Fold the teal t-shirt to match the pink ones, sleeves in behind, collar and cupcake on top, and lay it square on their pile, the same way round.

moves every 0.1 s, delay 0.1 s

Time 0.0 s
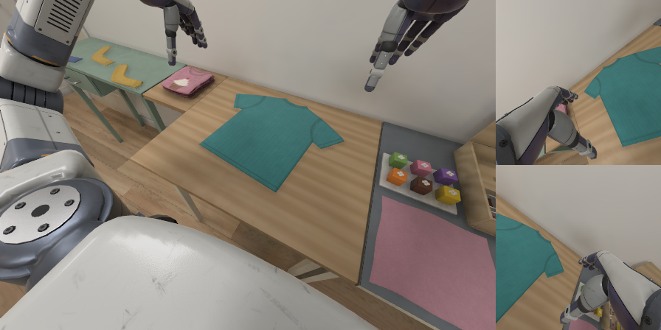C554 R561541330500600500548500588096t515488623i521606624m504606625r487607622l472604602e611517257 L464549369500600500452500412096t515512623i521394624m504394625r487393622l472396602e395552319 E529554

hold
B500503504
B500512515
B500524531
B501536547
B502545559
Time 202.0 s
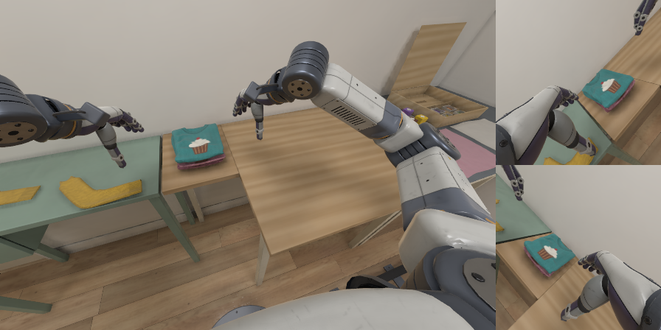C546 R503572356486598512441482578096t515491624i521603625m504603625r487604621l473599605e598567321 L427572331504598518499518402096t515509624i521396625m504397625r488397622l472398604e367547240 E482546

R508492502497501498500t500497499i500502499m500503500r500503500l499505497 L493491497497500500500t500503500m500498500r500497500l500498499
R506492501 L494493498497500500500i500496499r500498500
R505494502498500499500 L494495498497499500500m500499500
R503496501 L497497499
hold
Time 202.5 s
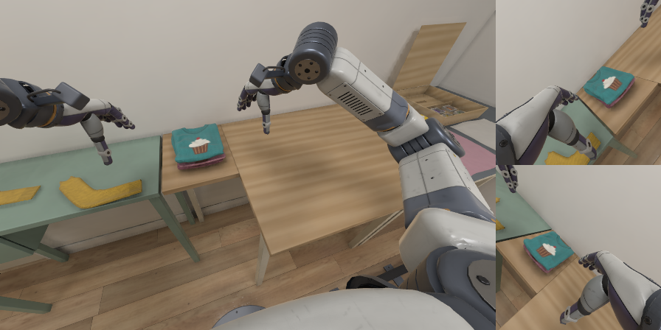C546 R506568357488599508441486580096t515487623i521606624m504606625r487607622l472602604e598565321 L424568330505599513500513401096t515512623i521396625m504394626r487393621l472396602e367545240 E482546

hold
hold
hold
hold
hold
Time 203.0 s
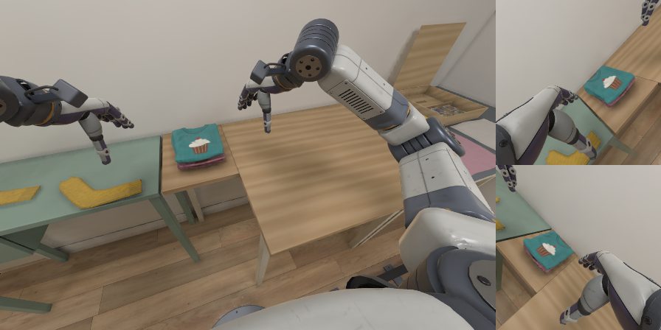C546 R506568357488599508441486580096t515487623i521606624m504606625r487607622l472602604e598565321 L424568330504599513500513401096t515512623i521395625m504394626r487393621l472396602e367545240 E482546

hold
hold
hold
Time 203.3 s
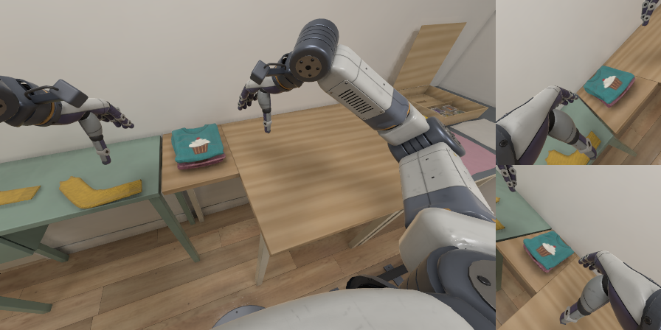C546 R506568357488599508441486580096t515487623i521606624m504606625r487607622l472602604e598565321 L424568330504599513500513401096t515512623i521395625m504394626r487393621l472396602e367545240 E482546

hold
hold
hold
hold
hold
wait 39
done
